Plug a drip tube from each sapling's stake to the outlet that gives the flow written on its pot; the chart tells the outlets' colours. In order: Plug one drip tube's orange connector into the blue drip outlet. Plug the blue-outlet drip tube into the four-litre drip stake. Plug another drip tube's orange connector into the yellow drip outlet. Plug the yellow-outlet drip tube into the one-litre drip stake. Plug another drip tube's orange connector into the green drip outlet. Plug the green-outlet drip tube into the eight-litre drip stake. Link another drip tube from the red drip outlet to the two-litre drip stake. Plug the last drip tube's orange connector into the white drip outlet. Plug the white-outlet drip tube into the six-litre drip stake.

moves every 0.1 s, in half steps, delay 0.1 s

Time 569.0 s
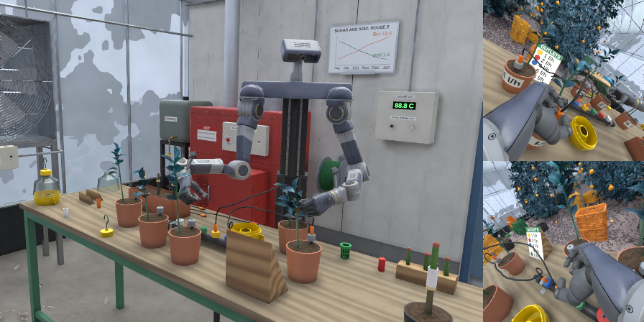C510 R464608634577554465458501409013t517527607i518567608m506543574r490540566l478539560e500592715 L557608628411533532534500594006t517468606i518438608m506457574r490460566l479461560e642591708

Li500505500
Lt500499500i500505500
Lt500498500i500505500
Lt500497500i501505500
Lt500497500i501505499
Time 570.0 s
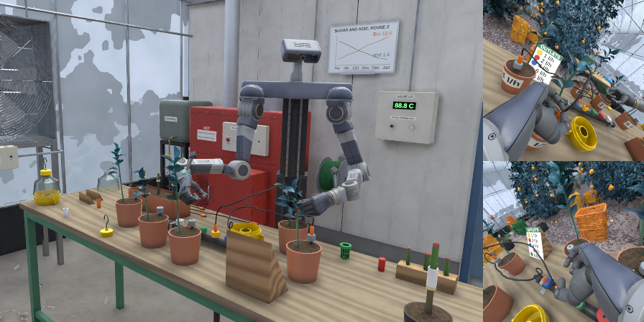C510 R464608634577554465458501409013t517527607i518567608m506543574r490540566l478539560e500592715 L556608628411533532534500594000t518463607i519447609m506457574r490460566l479461560e642591708

Lt503479486i504520484m500500497r500500497l501500497
Lt504474481i506524479m500500497l501499497
Lm500500497r500500497l501499497
L504502503m500500497r500500497
L505508505t503479486i505521484m500500497l500500498
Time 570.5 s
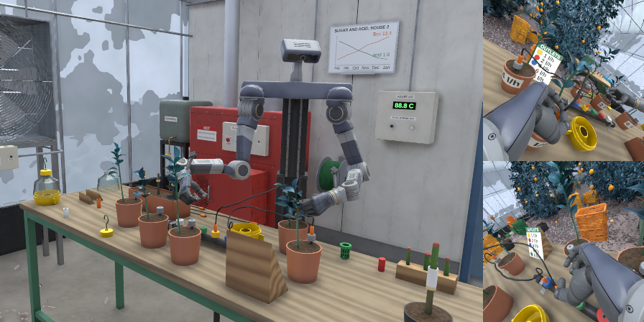C510 R464608634577554465458501409013t517527607i518567608m506543574r490540566l478539560e500592715 L556609628411532532534500594000t518462606i519448608m507456570r490460562l479460556e642591708

L505512505t502483490i504517488m500500497r500500497l500500498
L503516505t502486492i503515490m500500497l500500498
L502516502t502483490i504517488m500500497r500499497l500499498
Lt502481488i504519486m500500497r500499497l500499498
L502514500t503478486i505521484m500500497l500499498
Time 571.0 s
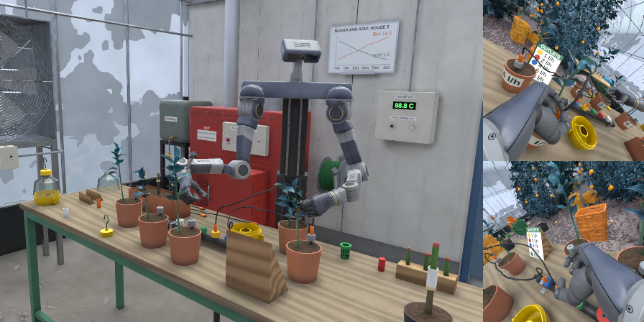C510 R464608634577554465458501409013t517527607i518567608m506543574r490540566l478539560e499592715 L557609629411532532534501594000t518462605i519448608m507456565r491459558l479459553e641591708

Lt503476484i505522481m500499498r499499498
Lt504476483i506523480m500499498l500499499
Li506523481m500499499r499498499
hold
hold
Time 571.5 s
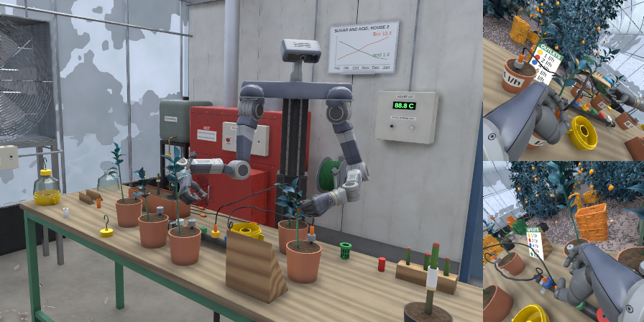C510 R464608634577554465458501409013t517527607i518567608m506543574r490540566l478539560e499592715 L557609629411532532534501594000t518462604i519448607m507455563r490458556l478458551e641591708

hold
L502520500
L500530500
L502546500
L504560503t503476485
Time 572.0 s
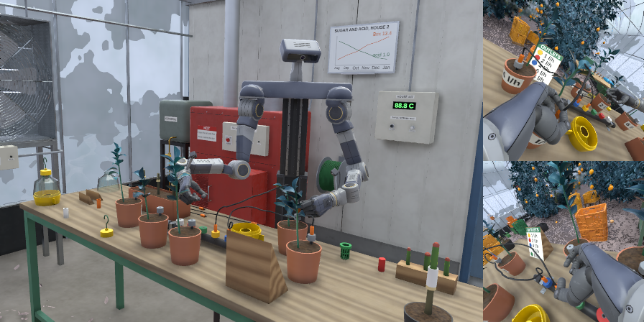C510 R464608634577554465458501409013t517527607i518567608m506543574r490540566l478539560e499592715 L556610628410531532534502594000t519462603i520448606m507455563r490457556l478458551e641591708

L505562503i505522484
L504556499t502477488i505520487
L502504492502500500500i504520488
hold
Lt502478487
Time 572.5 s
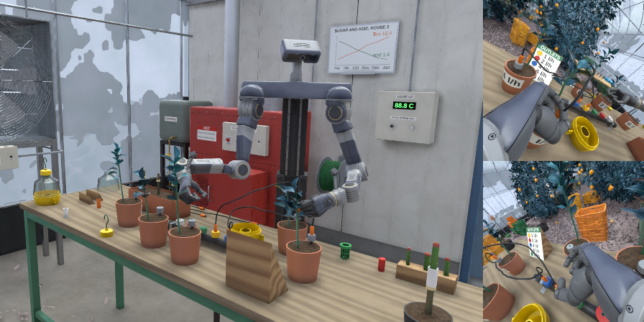C510 R464608634577554465458501409013t517527607i518567608m506543574r490540566l478539560e499592715 L557609628410532531534502594000t519460604i520451605m507455563r490457556l478458551e640592708

Lt502477485i504520485
hold
L502512502
Li505520484
hold
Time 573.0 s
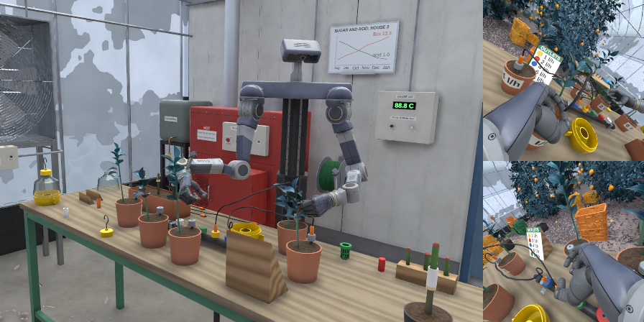C510 R464608634577554465458501409013t517527607i518567608m506543574r490540566l478539560e499592715 L557609628410531531534502594000t519460604i520451605m507455563r490457556l478458551e640591708

hold
hold
L500514502
L498514502
L496514501
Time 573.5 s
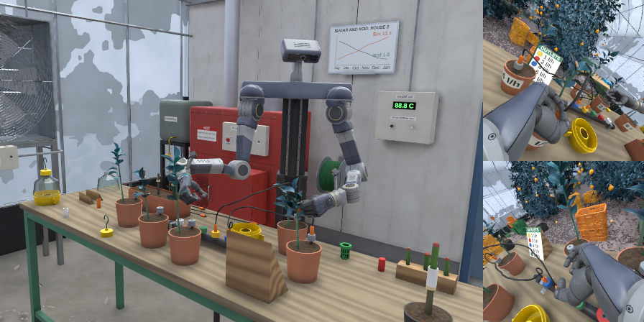C510 R464607634577554465458501409013t517527607i518567608m506543574r490540566l478539560e499592715 L556609627410531531534502594000t519460604i520451605m507455563r490457556l478458551e640591708

L494514501
hold
hold
hold
L498514500
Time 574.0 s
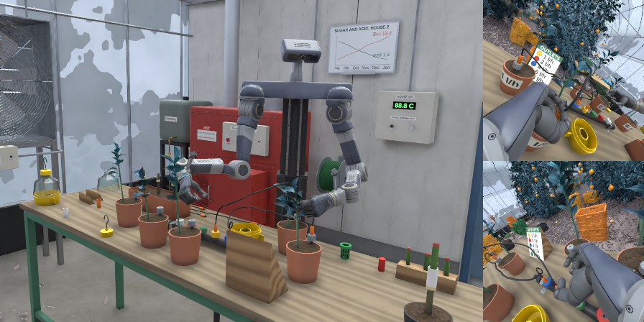C510 R464608634577554465458501409013t517527607i518567608m506543574r490540566l478539560e499592715 L556609627410531531534502594000t519460604i520451605m507455563r490457556l478458551e640591707

L494512499
L492512498
L494512499
hold
hold
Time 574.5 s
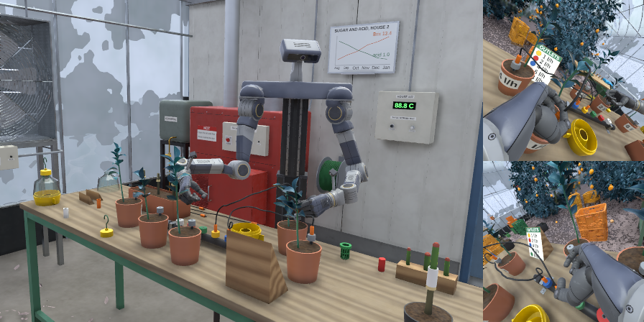C510 R464608634577554465458501409013t517527607i518567608m506543574r490540566l478539560e499592715 L554609627410531531534502594000t519460604i520451605m507455563r490457556l478458551e640591706

hold
hold
hold
hold
L502518500
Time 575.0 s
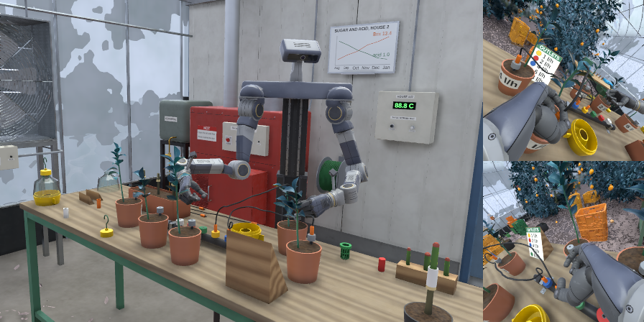C510 R464608634577554465458501409013t517527607i518567608m506543574r490540566l478539560e499592715 L554609627410531531534502594000t519460604i520451606m507455563r490457556l478458551e640591706

L504528501e499498496
L506552501e495500497
L508572500e486504497
L506570501t501477485e488504498
L501502494500500500500
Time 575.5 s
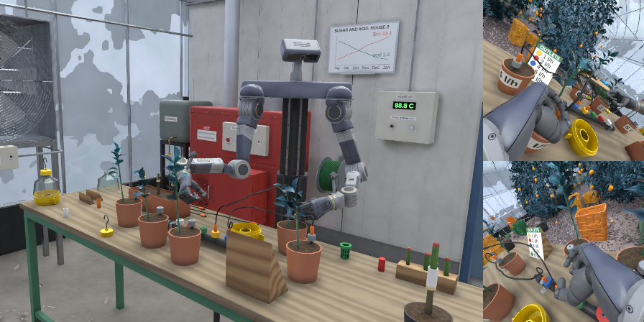C510 R463607635577554465458500409013t517527607i518567608m506543574r490540566l478539560e499591715 L554611627409529531533504594000t522460603i520451605m507455563r490457556l478458551e639591705

L502502492i505520485
hold
Lt501477484
L504508503
hold
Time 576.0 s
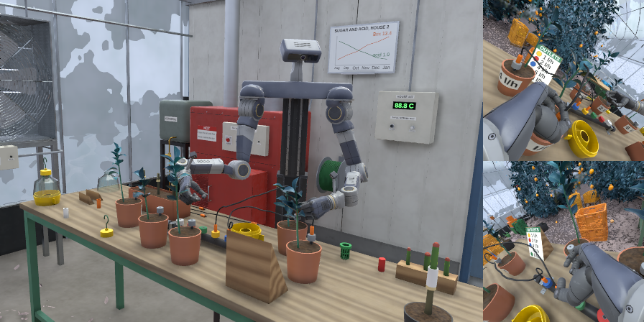C510 R464607634577554465458501409013t517527607i518567608m506543574r490540566l478539560e500592715 L554611626409529531533504594000t521460605i520451606m507455563r490457556l478458551e639591706

L500510500t500480487i504517487m500500501r500500501l500500501
L498510498t499493496i501503496m500500502r500501502l501502504
L498508498t497507502i498487501m500501507r500502506l501502506
Lt497512501i498482502m500501510r500502508l501502507
Lt496514502i497480503r500501507
